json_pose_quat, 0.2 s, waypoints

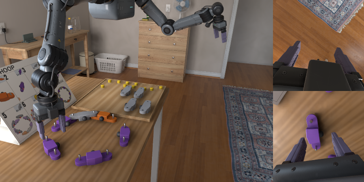R 186 -809 74, 0 0 -100, 43 90 0, 68. L 640 354 280, 21 28 -94, 57 -81 -11, 94. Base. Camera 762 -1337 561, -37 84 -40, 91 41 2
{"right": {"position": [0.186, -0.809, 0.074], "rotation": [0.001, 0.219, 0.976, 0.000], "gripper": 0.068}, "left": {"position": [0.640, 0.354, 0.280], "rotation": [0.103, -0.942, -0.286, -0.144], "gripper": 0.094}, "base": [0.000, 0.000, 0.000]}

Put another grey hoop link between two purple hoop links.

{"right": {"position": [0.188, -0.765, 0.080], "rotation": [-0.001, 0.139, 0.990, 0.000]}, "left": {"position": [0.639, 0.354, 0.280]}}
